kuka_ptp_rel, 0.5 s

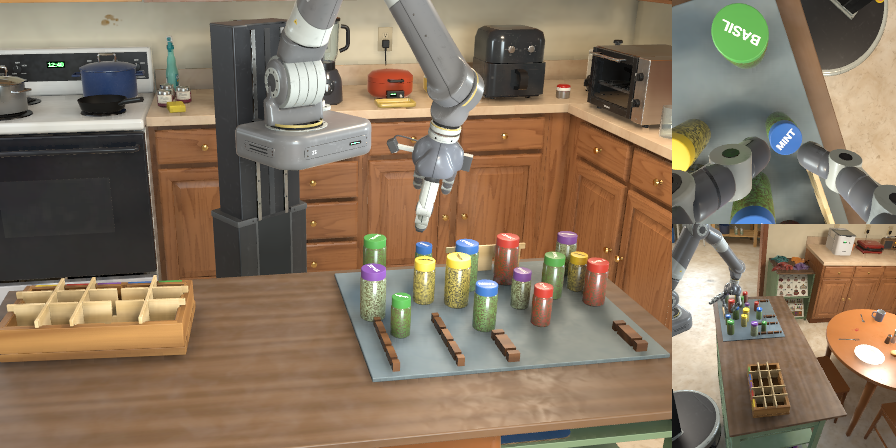R joints 9 26 9 115 -22 61 -138, 478 -13 151, -23 0 -97, -55 82 13, 20, tips 0 -22 176, 30 121 160, 0 20 178, -30 124 157. Torso joints 886. Base. Camera 1414 -1100 660, -69 63 -35, 67 74 0

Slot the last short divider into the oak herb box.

PTP_REL {A1 -13.60, A2 10.08, A3 4.69, A4 -16.87, A5 -9.98, A6 11.61, A7 0.34}
GRIP(19.6)
